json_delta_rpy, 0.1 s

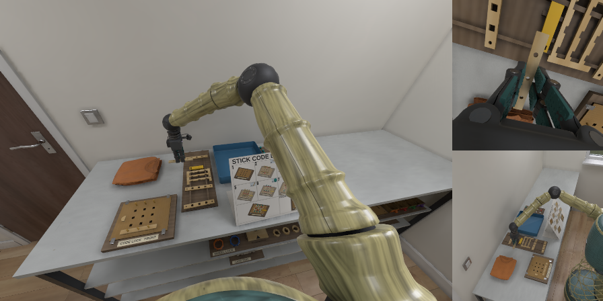R 865 54 937, 0 0 -100, -100 8 0, 17. Base. Camera 134 -23 1501, 77 -21 -60, -27 -96 0

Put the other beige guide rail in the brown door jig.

{"arm": {"position": {"x": -19.3, "y": 15.8, "z": 0.1}, "grip": 0.00}}
